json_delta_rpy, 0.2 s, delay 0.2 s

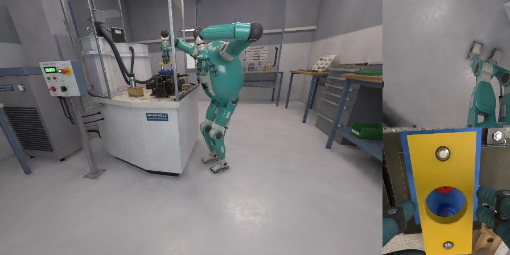R 378 -270 1100, 3 3 -100, 61 80 4, 62, tips 0 -40 145, 12 39 147, -12 39 146. L 322 374 1000, -15 7 -99, 28 -95 -11, 126, tips 0 75 145, 12 -74 147, -12 -74 147. Base. Camera 852 1298 1067, -38 -85 -37, -91 42 -4

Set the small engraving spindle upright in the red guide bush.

{"right": {"position": {"x": 30.1, "y": -8.8, "z": 18.2}, "rotation": {"roll": -2.2, "pitch": -2.5, "yaw": 2.4}, "grip": 0.57}}
